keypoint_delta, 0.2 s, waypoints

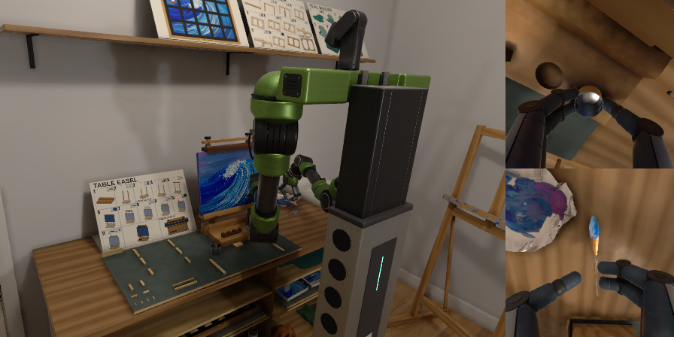R 234 687 1709, 0 100 0, 72 -1 -70, 21, tips 0 -19 129, 12 18 130, -12 18 130. L 87 707 1461, -2 100 0, 46 1 89, 31, tips 0 25 145, 12 -24 146, -12 -24 146. Base. Camera 773, 2 29 96, 100 -6 0

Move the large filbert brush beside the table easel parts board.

R489540476497500503503500497t500500500i500500500m500500500 L500501500493500487507500513t500490497i500508498m500509498 B500500500
